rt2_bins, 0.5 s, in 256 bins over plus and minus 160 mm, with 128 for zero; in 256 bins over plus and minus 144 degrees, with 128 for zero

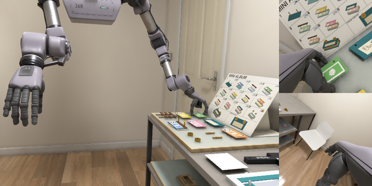R 607 -172 992, 0 0 -100, 100 0 0, 96, tips 15 -12 123, 26 105 124, 5 106 125, -16 106 122, -40 102 103. L 64 630 838, 0 1 -100, -2 -100 -1, 68, tips 15 -5 125, 24 -88 126, 5 -89 125, -11 -40 66, -27 -37 59. Base. Camera 1258 -31 1154, -96 23 -15, 23 97 3

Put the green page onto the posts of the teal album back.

0 128 128 128 128 128 128 0 128 128 128 128 128 128 128 128 128 128 128 128 128 128 128 128 128 127 128 128 128 97 128 124 128 128 133 128 128 134 128 128 128 128 128 128 128 128 128 128
